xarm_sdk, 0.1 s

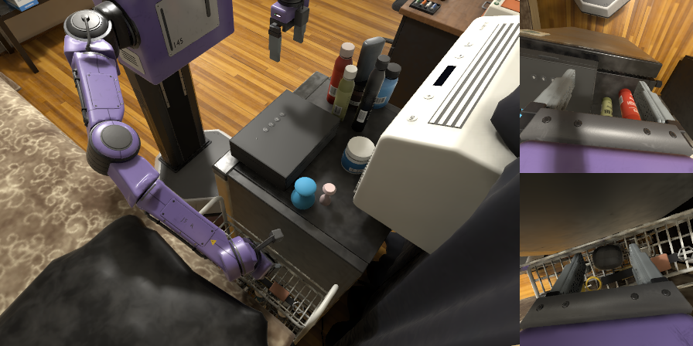R 624 -286 676, 6 45 -89, 99 -14 0, 70. L 370 111 999, 0 0 -100, 0 100 0, 94. Camera 792 -516 1525, -35 42 -84, 77 64 0
right.set_servo_cartesian([624.0, -286.3, 676.3, 179.8, -27.0, 82.3])
right.set_gripper_position(633)
left.set_servo_cartesian([370.1, 110.6, 999.3, 180.0, 0.0, 180.0])
left.set_gripper_position(850)

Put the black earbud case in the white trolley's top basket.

right.set_servo_cartesian([623.2, -296.2, 737.1, 179.9, -27.0, 82.3])
left.set_servo_cartesian([369.9, 110.8, 999.4, 180.0, 0.1, 180.0])
